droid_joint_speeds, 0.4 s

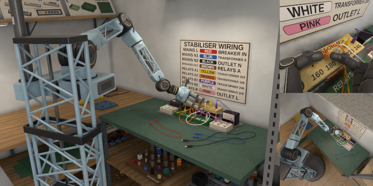R joints -9 74 -33 104 45 -35 109, 766 -387 940, 48 -75 -45, -84 -54 1, 15, tips 0 -20 158, 30 122 159, 0 19 160, -30 119 161. Torso joints 706. Camera -857 -792 1505, 85 45 -29, 45 -89 -5

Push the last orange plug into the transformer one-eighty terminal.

[0.02, -0.08, -0.04, -0.07, 0.08, 0.36, -0.16, 0.90, 0.000, 0.000, 0.000, 0.000, 0.000, 0.000, 0.000, -0.004, 0.000, 0.000, 0.012, -0.011, 0.000]
